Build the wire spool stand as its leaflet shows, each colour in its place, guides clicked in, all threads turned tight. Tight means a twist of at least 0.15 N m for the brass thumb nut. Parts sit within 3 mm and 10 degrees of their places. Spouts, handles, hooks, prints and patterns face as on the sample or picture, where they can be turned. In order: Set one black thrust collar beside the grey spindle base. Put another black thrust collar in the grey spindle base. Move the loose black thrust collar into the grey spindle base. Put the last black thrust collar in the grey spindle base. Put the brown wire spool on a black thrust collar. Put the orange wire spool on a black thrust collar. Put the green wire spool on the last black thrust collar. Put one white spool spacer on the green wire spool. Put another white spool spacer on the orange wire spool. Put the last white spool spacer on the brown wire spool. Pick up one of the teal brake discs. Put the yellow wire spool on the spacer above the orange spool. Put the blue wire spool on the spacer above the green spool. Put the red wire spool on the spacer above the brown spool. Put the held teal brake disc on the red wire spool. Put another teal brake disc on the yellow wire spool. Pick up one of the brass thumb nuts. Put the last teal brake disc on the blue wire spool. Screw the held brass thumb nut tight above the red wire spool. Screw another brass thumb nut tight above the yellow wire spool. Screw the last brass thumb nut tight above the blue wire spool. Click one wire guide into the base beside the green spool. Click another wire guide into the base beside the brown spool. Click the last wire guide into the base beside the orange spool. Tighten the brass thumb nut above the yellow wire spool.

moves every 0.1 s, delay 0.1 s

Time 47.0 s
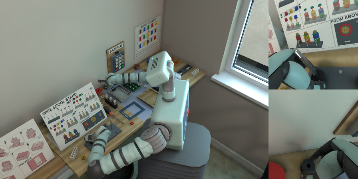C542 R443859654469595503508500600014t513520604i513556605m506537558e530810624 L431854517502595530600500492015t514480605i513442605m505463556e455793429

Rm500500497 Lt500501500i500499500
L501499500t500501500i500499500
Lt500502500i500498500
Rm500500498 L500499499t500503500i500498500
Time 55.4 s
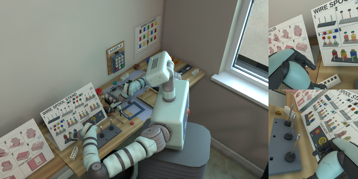C542 R470841568500595469400500498043t513501605i513577605m505536562e551806632 L419818494502595531600500492024t512486605i513435606m505464562e461763407

R525498548500518500500
R524498548500518500500
R524498547500518500500
R525499547501518499500
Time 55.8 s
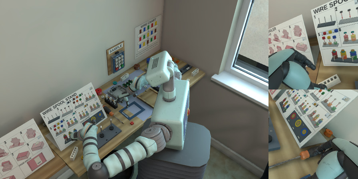C542 R480841589492595470403500526043t513501605i513577605m505536562e572793636 L419818494502595531600500492024t512486605i513435606m505464562e461763407

R524499548501519499500
R522498549501519500500
R521498549501519500500e531486492
R519498550500519500500
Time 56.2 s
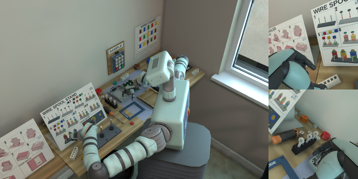C542 R489840610484595473414500551043t513501605i513577605m505536562e587782635 L419818494502595531600500492024t512486605i513435606m505464562e461763407

R517498551500519500500
R515498552501519500500
R513498552501519500500
R511498552501519500500
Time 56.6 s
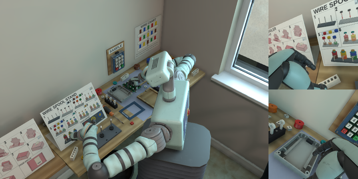C542 R496839633478595478432501573043t513501605i513577605m505536562e594780631 L419818494502595531600500492024t512486605i513435606m505464562e461764407

R509498553501519500500
R508498553501519500500
R507498553501519500500e491498505
R507497553501519500500e489498506
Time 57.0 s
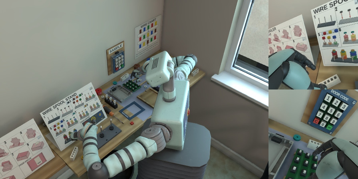C542 R499839656472595485454500589043t513501605i513577605m505536562e593779632 L419818494502595531600500492024t512486605i513435606m505464562e461764407

R507497553501519500500
R507498553500519500500
R507498553500519499500
R507498552501518499500
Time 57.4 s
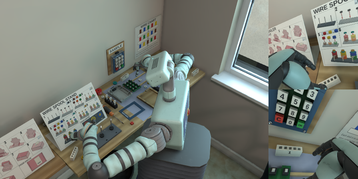C542 R501838680470595493481501598043t513501605i513577605m505536562e586780635 L419818494502595531600500492024t512486605i513435606m505464562e461764407

R507497552501518500500
R507497552501519500500
R507500549501518500500
R506505544501516500500
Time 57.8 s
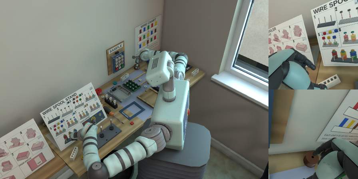C542 R503837703469595502508501600043t513501605i513577605m505536562e575783638 L419818494502595531600500492024t512486605i513435606m505464562e461763407

R505513535501513500500
R503525522501509500500
R502529511501505499500
R501523503
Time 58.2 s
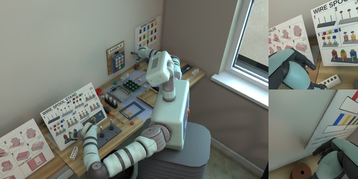C542 R505845717470595507524501597043t513501605i513577605m505536562e564791638 L419818494502595530600500492024t512486605i513435606m505464562e461763407

R501513499
R501504498
hold
hold
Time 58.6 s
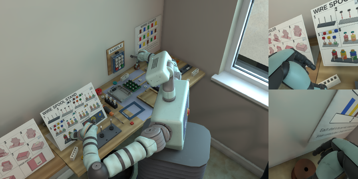C542 R505851717471595508525500597043t513501605i513577605m505536562e562794638 L419818494502595531600500492024t512486605i513435606m505464562e461763407

hold
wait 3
R500498498
hold
hold
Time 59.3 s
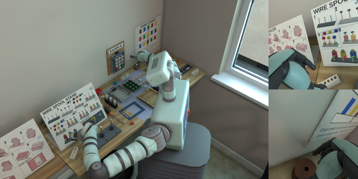C542 R505851717471595508525500597043t513501605i513577605m505536562e562794637 L419818494502595531600500492024t512486605i513435606m505464562e461763407

R501502498t500501500i500499500
R501507498i500498500
R500509498t500506500i500494500m500500498
R500508499t500503500i500496500m500501500
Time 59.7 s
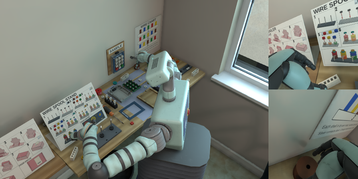C542 R505854717471595508525500597040t513503605i513575605m505536562e561795637 L419818494502595531600500492024t512486605i513435606m505464562e461763407

R501504499t500503500i500496500m500500501
R501501499t500503500i500496500m500500501
Ri500496500
Rt500503500i500495500
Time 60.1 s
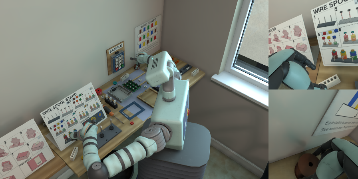C542 R505856717471595508525500597033t512507605i513570605m505537562e560796637 L419818494502595531600500492024t512486605i513435606m505464562e461763407

Rt500503500i500495500
Rt500499500i500499500
Rt500503500i500496500
Rt501508499i501492499m500500497
R501497499t501511499i501490499
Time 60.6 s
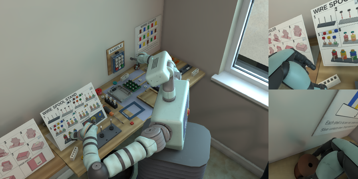C542 R505856717471595508525500597032t512507605i513567606m505537562e560796637 L419818494502595531600500492024t512486605i513435606m505464562e461763407

R501492499
R501484498t501512499i501488498m500500497
R500471496
R499460493500498501500t501512499m500500497
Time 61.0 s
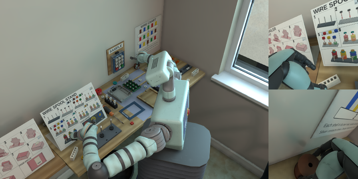C542 R505852717471595508525500597030t513509604i513566605m505537558e563793638 L419818494502595530600500492024t512486605i513435606m505464562e461763407

R496456484500495501500m500500497
R492457474500492500500e520470505
R488467463499488499500
R484480455499485500500m500500498
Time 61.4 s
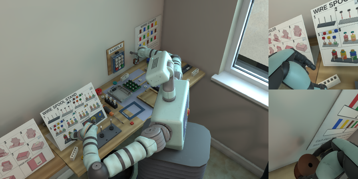C542 R501834708470595506516499599030t513509604i513566605m505537555e573781639 L419818494502595531600500492024t512486605i513435606m505464562e461763407

R483489451500484500500
R482493450499484500500
R482495450499483500500m500501499
R482495449499483500500
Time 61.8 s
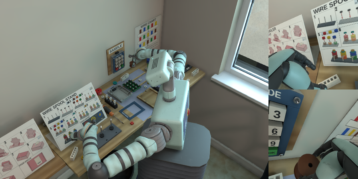C542 R494830687470595498492500600030t513509604i513566605m505537553e579777638 L419818494502595531600500492024t512486605i513435606m505464562e461763407

R482495449499483501500
R482495449499483501500
R482496449499483500500
R482496450500483500500
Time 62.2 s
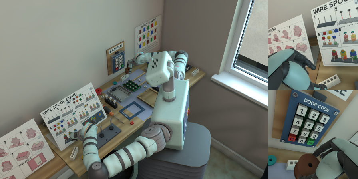C542 R486829665471595490468500595031t513509604i513566605m505538553e579777638 L419818494502595531600500492024t512486605i513435606m505464562e461763407

R481495450500483501500
R482495449499483500500
R482495449499483500500
R481495450499483501500
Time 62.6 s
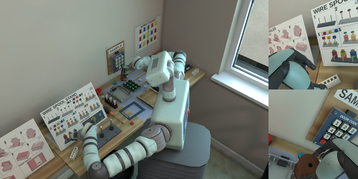C542 R477828643475595484445500584031t513509604i513566605m505538553e575777639 L419818494502595530600500492024t512486605i513435606m505464562e461763407

R481495449499483501500
R482495449499483500500
R481495449500483500500
R481495449500483500500
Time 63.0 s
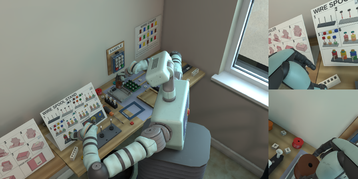C542 R469827621480595478426500567031t513509604i513566605m505538553e565783640 L419818494502595530600500492024t512486605i513435606m505464562e461763407

R481495449499483500500
R481495449499483501500
R481495449499483501500
R481495449499483500500
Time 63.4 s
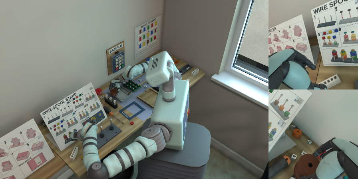C542 R461826599486595473412500547031t513509604i513566605m505538553e549791638 L419818494502595530600500492024t512486605i513435606m505464562e461763407

R481495449500483500500
R482494449500484500500
R482494450499484500500
R481495450499483501500
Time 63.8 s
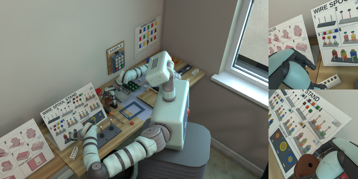C542 R453824576494595471403501523031t513509604i513566605m505538553e531798632 L419818494502595531600500492024t512486605i513435606m505464562e461763407

R481495449499483501500e459513475
R482495450500484500500e459511472
R482495450500484500500
R482495450499484501500
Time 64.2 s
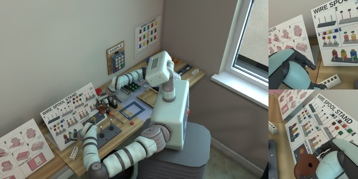C542 R444823554501595470400501498031t513509604i513566605m505538553e512802620 L419818494502595531600500492024t512486605i513435606m505464562e461763407

R482495450499483501500
R482495450499484500500
R482495451499485500500
R484496455500485501500
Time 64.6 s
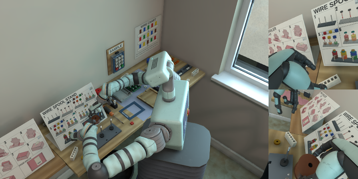C542 R436822532509595471404501474031t513509604i513566605m505538553e497801605 L419818494502595531600500492024t512486605i513435606m505464562e461763407

R487500464500488501500
R491504475499492501500
R496508487499496501500
R499509496
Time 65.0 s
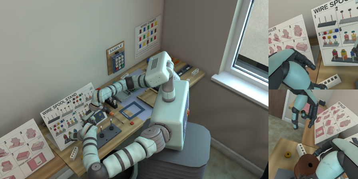C542 R431823518513595473409501458031t513509604i513566605m505538553e491801595 L418818493502595531600500492024t512486605i513435606m505464562e461763407

R501506500
R501501500499500500500
hold
hold
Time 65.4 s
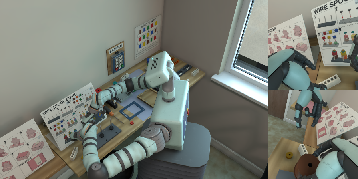C542 R431826517513595472409500458031t513509604i513566605m505538553e492802595 L419818494502595531600500492024t512486605i513435606m505464562e461763407

hold
hold
R502499502
R502499503
hold
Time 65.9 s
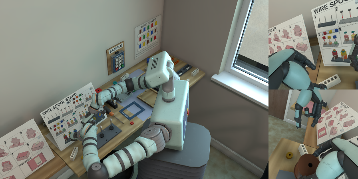C542 R431826517513595472409500458031t513509604i513566605m505538553e492802595 L419818493502595531600500492024t512486605i513435606m505464562e461763407

hold
R501499502
R501501502
R501504501
R501506501
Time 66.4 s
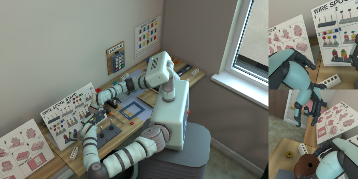C542 R431827518513595472409500458031t513509604i513566605m505538553e493803595 L418818493502595531600500492024t512486605i513435606m505464562e461763407

R501508501
R502512500
R502521500
R501529501
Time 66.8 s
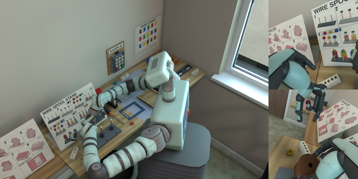C542 R431833518513595472409500458031t513509604i513566605m505538553e494806595 L419818493502595531600500492024t512486605i513435606m505464562e461763407

R501533501
R501532501
R502524500
R502515500t501509499i501492499
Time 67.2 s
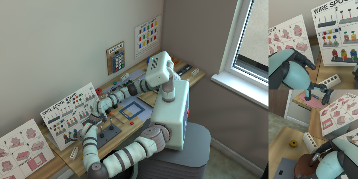C542 R431847518514595472409500458031t513509604i513566605m505538553e498813592 L419818493502595531600500492024t512486605i513435606m505464562e461763407

R501507501t500503500i500497500
Rt500499500i500501500
Rt500499500i500501500
Rt500498500i500502500
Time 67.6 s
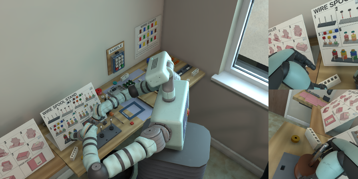C542 R431851518513595472409500458033t513507604i513568605m505538553e499813592 L419818493502595531600500492024t512486605i513435606m505464562e461763407

Rt500498500i500502500
Rt500495500i500507500m500500501
R501499501t500496500i500506500m500499505
Rt500499500m500498506
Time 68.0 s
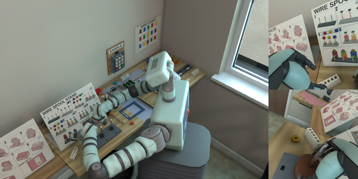C542 R431851518513595472409500458040t513503604i513574605m505537554e499813592 L419818493502595531600500492024t512486605i513435606m505464562e461763407

R501498500t500499500i500503500m500499506
R501493500t500499500m500500505
R502487501i500502500
R503476503501499500500t500499500
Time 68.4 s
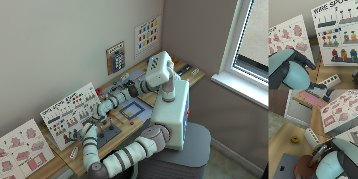C542 R431848518513595472409500458042t513502604i513577605m505536561e498813592 L418818493502595531600500492024t512486605i513435606m505464562e461763407

R503465506
R507460513502498501500e496485514
R512460522504496502500
R516470533506495503500
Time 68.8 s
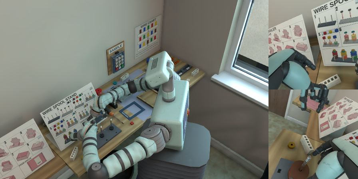C542 R433832524512596476411500455043t513501604i513577605m505536562e497806599 L418818493502595531600500492024t512486605i513435606m505464562e461763407

R520483541507494504500
R522493545507493504500
R523500546507493504500
R523502546507493504500
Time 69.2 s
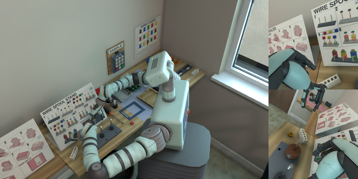C542 R442829543507599487415499447043t513501604i513577605m505536562e506801615 L419818494502595531600500492024t512486605i513435606m505464562e461763407

R523503546508493504500
R522503546508493504500e534494527
R522503546507493505500e537494525
R523503546507493505500e539491524
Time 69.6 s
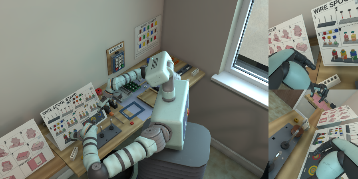C542 R451830563500600499422499438043t513501604i513577605m505536562e522799628 L419818494502595531600500492024t512486605i513435606m505464562e461763407

R522503546507493505500e540488522
R517503548508493506500e538487518
R511503548508492506500e533488513
R498504547508492507500
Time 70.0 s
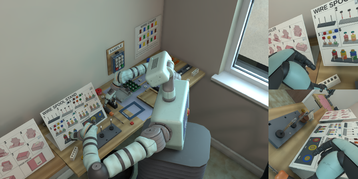C542 R458832585491599509429500429043t513501604i513577605m505536562e539793637 L419818494502595531600500492024t512486605i513435606m505464562e461763407

R486504545508492508500
R475503540507492508500
R467503535507493507500
R462502528507493507500
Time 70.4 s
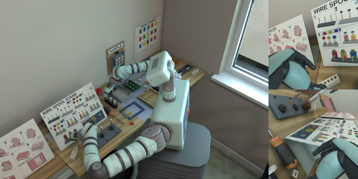C542 R447834604478596517438500421043t513501604i513577605m505536562e539793636 L419818494502595531600500492024t512486605i513435606m505464562e461763407

R458502522506493508500
R455502514506493509500
R452502505507493509500
R451502496506493509500
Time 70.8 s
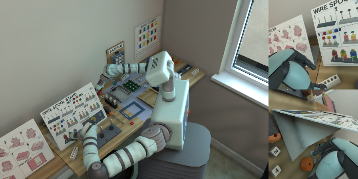C542 R427835611464591522447500415043t513501604i513577605m505536562e525798630 L419818494502595531600500492024t512486605i513435606m505464562e461763407

R452503489505493509500
R456507486505494508500
R462513487505495507500
R473522490503496505500
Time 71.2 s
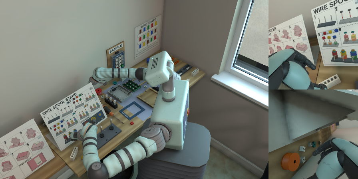C542 R407840607452585523456500410043t513501604i513577605m505536562e509801618 L418818494502595531600500492024t512486605i513435606m505464562e461763407

R485528492502497503500
R493524495
R499516497
R501507498
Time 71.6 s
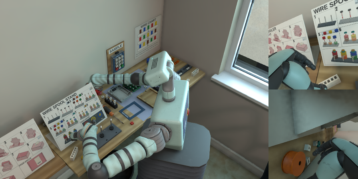C542 R402850605450583523458500409043t513501604i513577605m505536562e504804611 L419818494502595531600500492024t512486605i513435606m505464562e461763407

hold
hold
R501498499500500501500
hold
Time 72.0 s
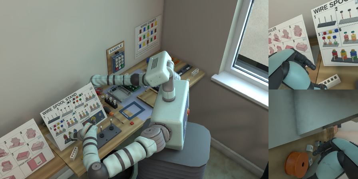C542 R402851605449583524458500409043t513501604i513577605m505536562e504805610 L419818494502595531600500492024t512486605i513435606m505464562e461763407

R502500500t500501500i500499500
R502504499t500506500i500494500
R502508499t500501500i500499500
R502510499t500505500i500495500
